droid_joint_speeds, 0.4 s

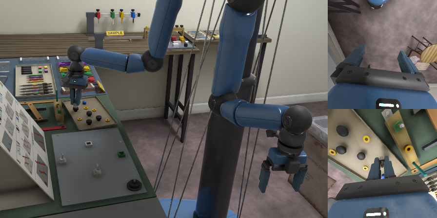R joints 28 3 95 1 -96 96, 422 -392 860, 5 0 -100, 83 -55 4, 15. L joints 90 -10 123 0 -113 -20, 80 499 938, 0 0 -100, -94 34 0, 94. Torso joints 770. Base. Camera 835 1075 1604, -46 -77 -45, -88 48 7

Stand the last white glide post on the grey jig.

[-0.56, -0.21, 0.26, 0.06, 0.06, 0.23, 0.91, 0.00, 0.00, 0.00, 0.00, 0.00, 0.00, 0.00, 0.000, 0.000, 0.000, 0.000]
